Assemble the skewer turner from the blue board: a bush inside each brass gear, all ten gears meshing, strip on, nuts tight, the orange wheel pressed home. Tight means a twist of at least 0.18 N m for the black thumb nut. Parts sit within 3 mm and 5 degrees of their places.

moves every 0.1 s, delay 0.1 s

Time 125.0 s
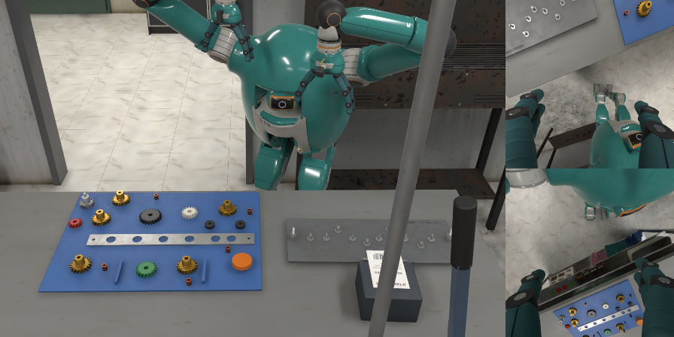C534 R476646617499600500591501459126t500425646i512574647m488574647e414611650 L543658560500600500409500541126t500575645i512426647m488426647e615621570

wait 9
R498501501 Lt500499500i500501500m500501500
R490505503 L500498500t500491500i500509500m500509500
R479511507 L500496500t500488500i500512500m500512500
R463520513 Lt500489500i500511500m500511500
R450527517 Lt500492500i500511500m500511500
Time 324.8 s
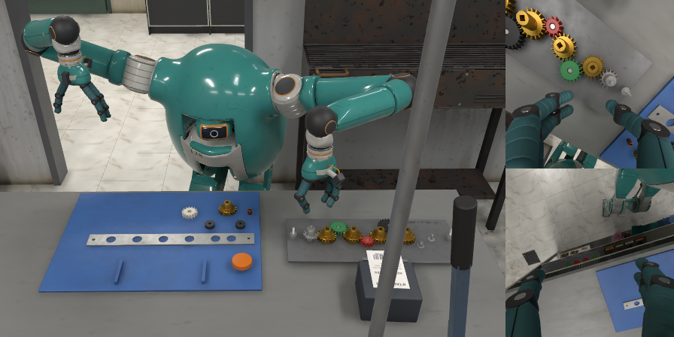C534 R375672572499600500597501475126t500425646i512574647m488574647e333640627 L529701506503600499413502451046t500532645i512469647m488468647e590649548

L434499513501512501500e464519448
L434501514501512501500e457519449
L433500514500512501500e450515452
L433500514500512501500e442512456
L433500513500512501500e437509462
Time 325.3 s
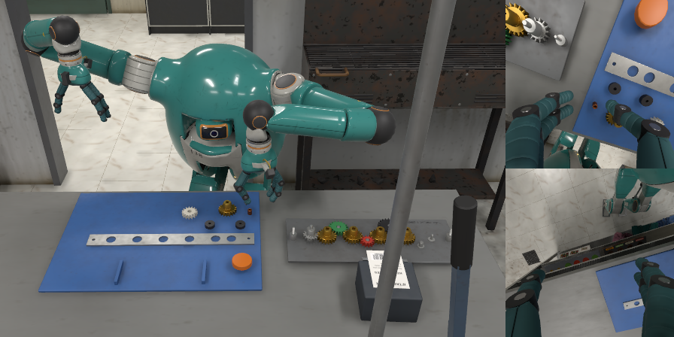C534 R375672572499600500597501475126t500425646i512574647m488574647e333641627 L493700513501600500404501472046t500532645i512469647m488468647e565658521

L433500513501511501500e437503470
L433500513501510501500e437490479
L437503513500508501500e440493485
L442506512499506501500e443501490
L461512508500503501500e463506495
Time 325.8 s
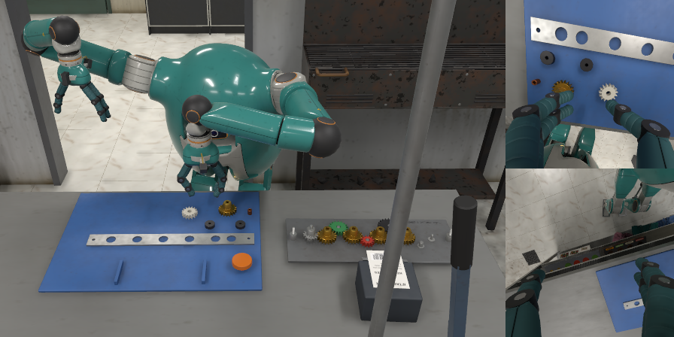C534 R375672572499600501597501475126t500425646i512574647m488574647e333641627 L458702520501600500401501489046t500532645i512469647m488468647e530657510

L483515503
L498513500
hold
L500501500
hold
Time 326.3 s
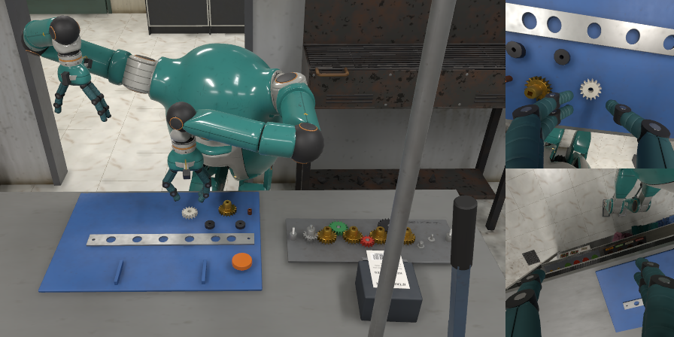C534 R375672572499600500597501475126t500425646i512574647m488574647e333640627 L453707521500600500401500489046t500532645i512469647m488468647e526659509

hold
hold
L500506499
L499512497500501500500
L499517497
L499518497
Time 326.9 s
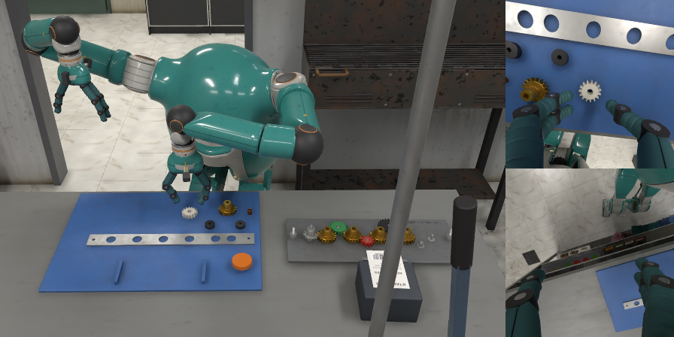C534 R375672572499600500597501475126t500425646i512574647m488574647e333640627 L453710520500600500400500490046t500532645i512469647m488468647e526662509

L499517498
L499514499
L500510500
L500506500
L500503500
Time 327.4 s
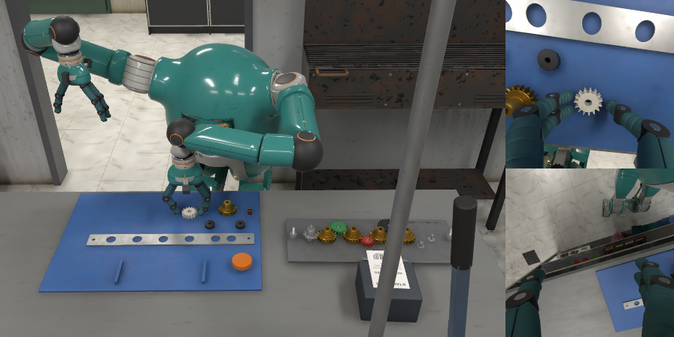C534 R375672572499600500597501475126t500425646i512574647m488574647e333640627 L453718520500600500400500490046t500532645i512469647m488468647e526665509

hold
hold
L500501500
L500500500500500501500
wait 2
Lt500496501i500505500m500505500
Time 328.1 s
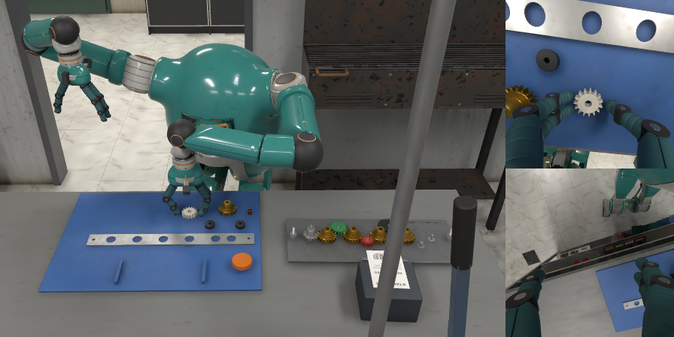C534 R375672572499600500597501475126t500425646i512574647m488574647e333640627 L453718520500600500400500490046t500532645i512469647m488468647e527666509

hold
Lt500496500i500505500m500506500
Lt500494500i500505500m500506500
Lt500494500i500505500m500506500
Lt500499500i500501500m500506500
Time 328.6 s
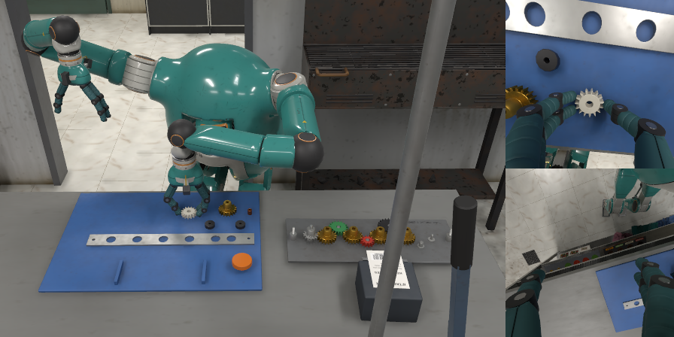C534 R375672572499600500597501475126t500425646i512574647m488574647e333640627 L453718520500600500400500490036t500527646i512473647m488474647e527666509

Lt500497499i500503499m500502499
Lt500494498i500506499m500503499
Lt500490497i500508498m500504498
hold
Li500509498m500506499
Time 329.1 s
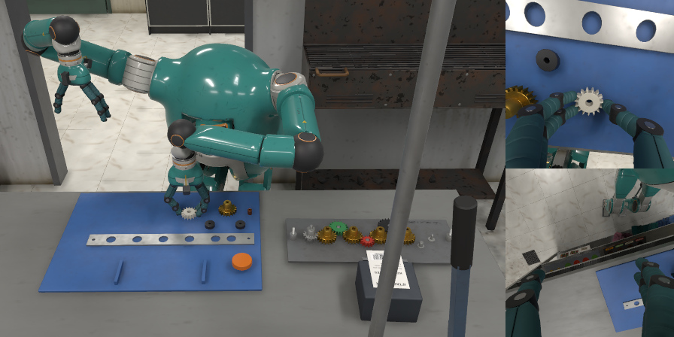C534 R375672572499600500597501475126t500425646i512574647m488574647e333640627 L453718520500600500400500490033t500525645i512474647m488476646e527666509

Lt500491498m500506499
hold
hold
L500491500
L501481499500499500500
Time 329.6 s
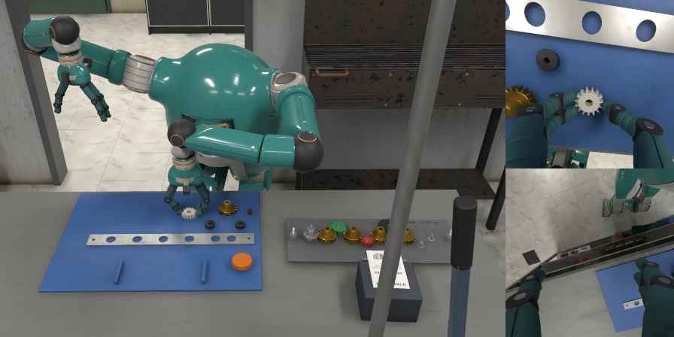C534 R375672572499600500597501475126t500425646i512574647m488574647e333640627 L453717520500600500400500490032t500525646i512474647m488477647e527665509

L510467497500497500500
L522460495500495500500
L542470491500492500500
L559488487500488500500
L566498485501486499500
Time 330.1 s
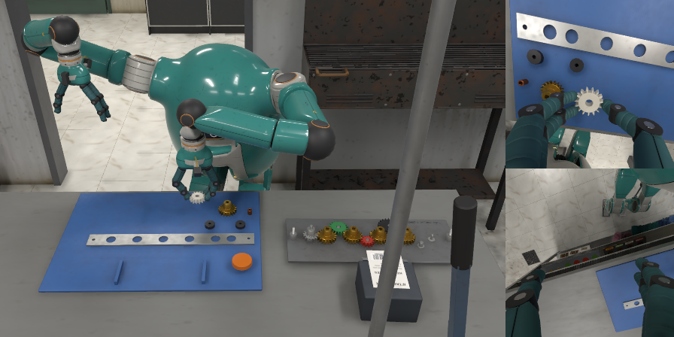C534 R375672572499600500597501475126t500425646i512574647m488574647e333640627 L466702517499600500402499481032t500525646i512475647m488477647e544657512

L567500485501484499500
L566500486500483500500e563492533
L566500486500483500500e561489540
L566500485501483499500e552490542
L566500484501483499500e545487545
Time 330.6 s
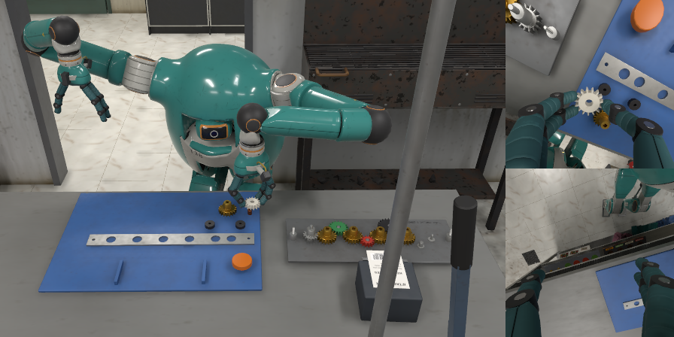C534 R375672572499600500597501475126t500425646i512574647m488574647e333641627 L502702509499600500412499452032t500525646i512475647m488477647e577653531

L567501484500483499500
L567500485500483500500
L566500485500483500500
L566500484500483499500
L566501484500483499500
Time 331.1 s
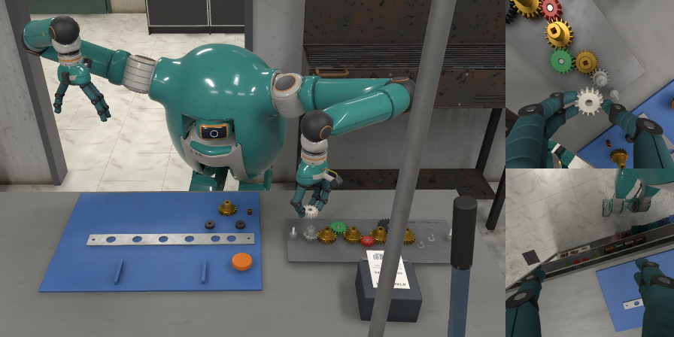C534 R375672572499600500597501475126t500425646i512574647m488574647e333640627 L539702500499600500432500427032t500525646i512475647m488477647e593646555

L567500484500483499500
L567500484499483500500
L567500485499483499500
L566500485499485499500
L566502484500487499500
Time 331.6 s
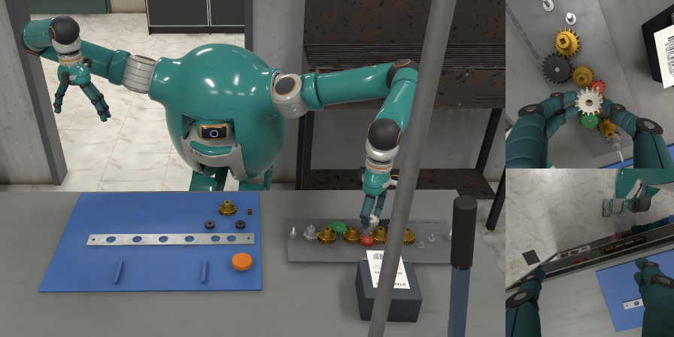C534 R375672572499600500597501475126t500425646i512574647m488574647e333640627 L575702492499600500458500409032t500525646i512475647m488477647e596642565

L560508485500490499500
L550516488500493499500
L529520493
L509520497
L499512500
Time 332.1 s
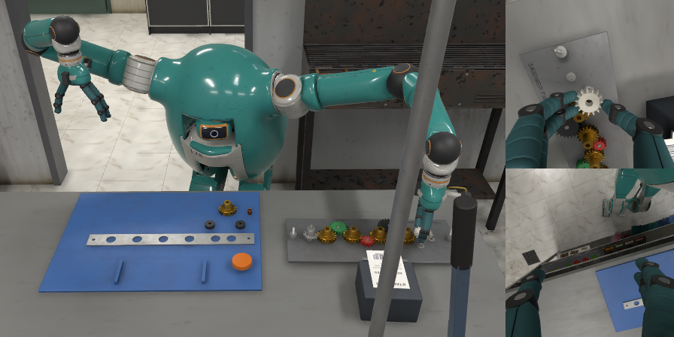C534 R375672572499600500597501475126t500425646i512574647m488574647e333640627 L600709487499600501471500404032t500525646i512475647m488477647e595645561

L498504500
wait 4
L500500500
hold
hold
L500501501
L500502503
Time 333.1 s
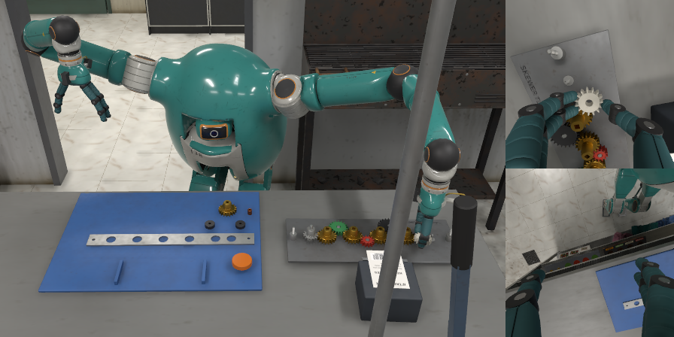C534 R375672572499600500597501475126t500425646i512574647m488574647e333640627 L600711487500600500471500404032t500525646i512475647m488477647e595645561

L500504503
L499506502
L499506501
L500506500
L500506500
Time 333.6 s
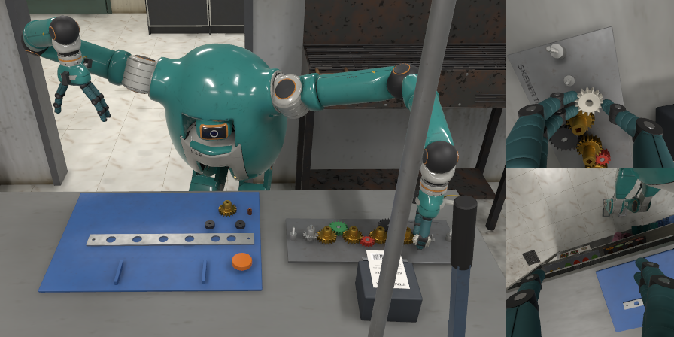C534 R375672572499600500597501475126t500425646i512574647m488574647e333640627 L600714487500600500471500404032t500525646i512475647m488477647e595644562

L500506500
L500500500
hold
hold
hold
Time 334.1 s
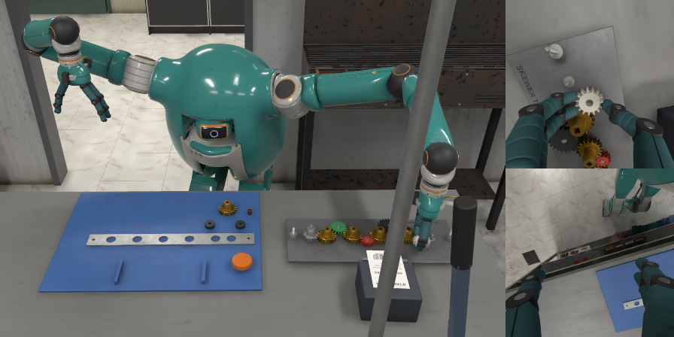C534 R375672572499600500597501475126t500425646i512574647m488574647e333640627 L600714487500600500471500404032t500526646i512475647m488477646e595645562

hold
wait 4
L500503500
L500505500
L499507500
L500500500t500490497m500503500
